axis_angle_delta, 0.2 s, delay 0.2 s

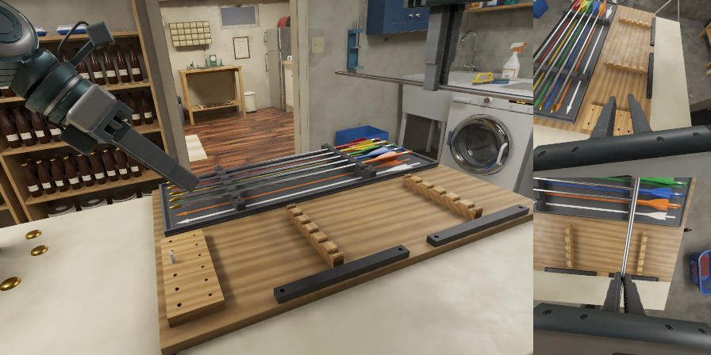R 499 -408 284, 0 0 -100, -26 -97 0, 7. L 616 23 191, -12 -62 -77, -97 -8 21, 26. Base. Camera 202 128 373, 78 -47 -42, -54 -84 -7

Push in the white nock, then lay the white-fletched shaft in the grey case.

right position: 0.0 0.4 0.1; rotation: 0.00 -0.01 -1.00 44.1; gripper: 0.0
left position: 1.7 2.7 -4.9; rotation: 0.54 0.29 0.79 48.6
base: 0.0 0.0 0.0
